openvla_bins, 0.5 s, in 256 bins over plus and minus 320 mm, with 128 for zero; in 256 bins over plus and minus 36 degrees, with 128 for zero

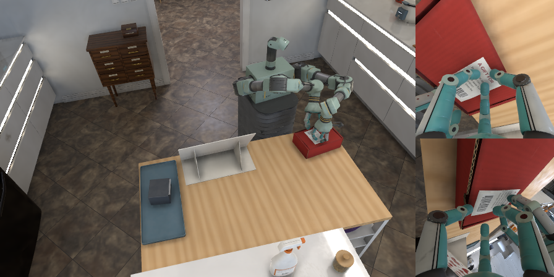R 624 -68 1748, -6 99 13, 5 13 -99, 40, tips 0 -33 147, 22 12 146, -22 13 146. L 658 0 1701, 8 69 72, 33 66 -67, 21, tips 0 19 147, 16 -9 146, -16 -9 147. Base. Camera 1370, -8 -69 -72

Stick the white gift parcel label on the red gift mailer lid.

99 122 114 128 128 128 71 128 133 127 128 128 128 128 128 128 128 127 127 128 128 128 47 128 128 128 128 128 128 128 128 128 128 128 128
